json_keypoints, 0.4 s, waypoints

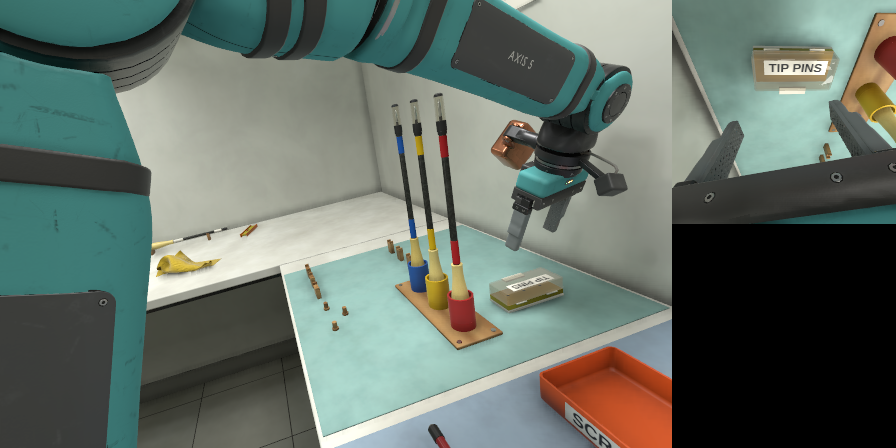R 775 203 851, -3 34 -94, -100 -10 0, 90. Base. Camera 293 -201 1092, 31 91 -28, 91 -37 -20
{"arm": {"points": [779.5, 162.0, 963.4, 830.2, 208.3, 850.7, 720.7, 197.7, 850.8]}, "base": [0.0, 0.0, 0.000]}

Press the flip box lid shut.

{"arm": {"points": [755.6, 148.1, 993.7, 805.9, 194.1, 880.7, 696.4, 183.5, 881.1]}, "base": [0.1, 0.0, 0.000]}
